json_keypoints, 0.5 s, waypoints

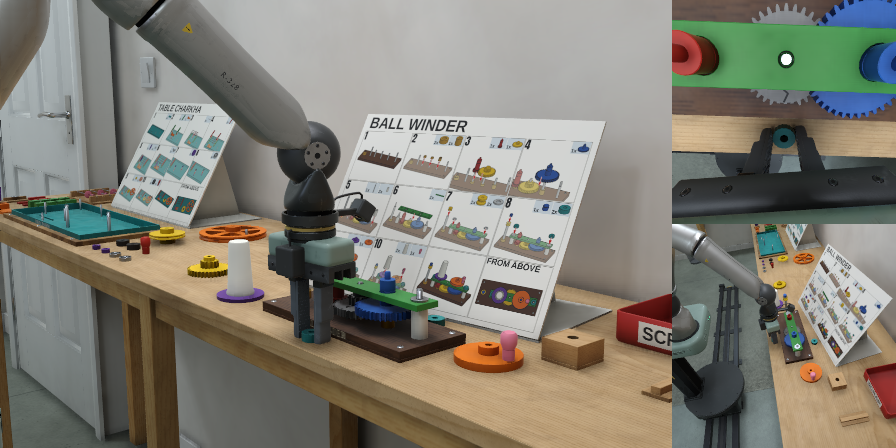R 484 -196 13, 0 0 -100, 13 -99 0, 27. Base. Camera -102 -1028 328, 59 79 -17, 80 -60 -1
{"arm": {"points": [483.9, -196.6, 132.9, 481.0, -173.1, 13.0, 487.3, -219.6, 12.9]}, "base": [0.0, 0.0, 0.000]}

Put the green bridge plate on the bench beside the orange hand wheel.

{"arm": {"points": [483.8, -196.4, 147.8, 480.2, -168.6, 27.8, 488.1, -224.2, 27.8]}}
